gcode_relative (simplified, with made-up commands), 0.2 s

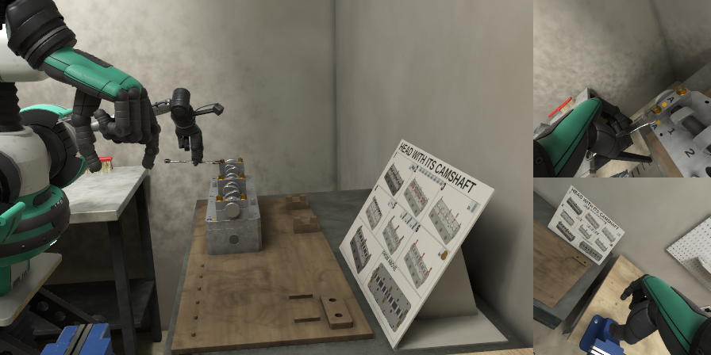R 348 -347 1215, 0 0 -100, 100 1 0, 30, tips 15 16 125, 15 78 126, 6 44 74, -10 40 66, -22 39 59. L 354 560 1008, 0 4 -100, -6 -100 -4, 8, tips 14 -35 124, 23 -58 125, 5 -58 124, -10 -43 56, -22 -42 51. Base. Camera 492 -945 1341, 5 97 -26, 100 -6 -5

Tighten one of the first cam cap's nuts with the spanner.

T1 G91 G1 X0.0 Y0.0 Z0.0 A0.0 B0.0 C0.0 S30.4
T2 G91 G1 X0.3 Y1.3 Z0.5 A0.0 B0.0 C0.1 S0.2
